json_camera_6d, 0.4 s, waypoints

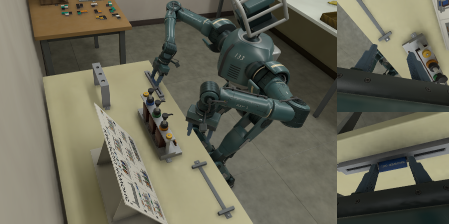R -77 -181 1564, -40 75 53, 39 66 -64, 63. L 113 88 1028, -9 72 69, -91 -34 23, 63. Base. Camera 995, 9 -72 -69
{"right": {"position": [-0.077, -0.181, 1.564], "rotation": [0.830, 0.046, 0.556, 0.391, 0.662, -0.639], "gripper": 0.063}, "left": {"position": [0.113, 0.088, 1.028], "rotation": [-0.396, 0.613, -0.684, -0.914, -0.335, 0.228], "gripper": 0.063}, "base": [0.000, 0.000, 0.000]}

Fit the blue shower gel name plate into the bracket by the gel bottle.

{"right": {"position": [-0.077, -0.181, 1.564], "rotation": [0.831, 0.044, 0.555, 0.390, 0.665, -0.637], "gripper": 0.050}, "left": {"position": [0.113, 0.088, 1.028], "rotation": [-0.396, 0.613, -0.684, -0.914, -0.335, 0.228], "gripper": 0.063}, "base": [0.000, 0.000, 0.000]}
